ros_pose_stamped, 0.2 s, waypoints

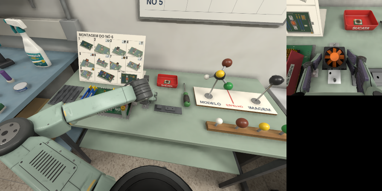R 707 65 36, 64 -1 -77, -1 -100 0, 73. Base. Head 9 46. Camera 236 12 529, 69 10 -72, 15 -99 0
pose: {position: {x: 0.7071, y: 0.0649, z: 0.0362}, orientation: {x: 0.941, y: -0.005, z: 0.339, w: 0.002}}
gripper: {position: 0.0725}
base: {forward: 0.0000, left: 0.0000, turn_left: 0.000}
head: {pan: 0.151, tilt: 0.800}

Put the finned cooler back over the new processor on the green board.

pose: {position: {x: 0.7072, y: 0.0652, z: 0.0361}, orientation: {x: 0.941, y: -0.005, z: 0.339, w: 0.002}}
gripper: {position: 0.0326}
base: {forward: 0.0000, left: 0.0002, turn_left: 0.000}
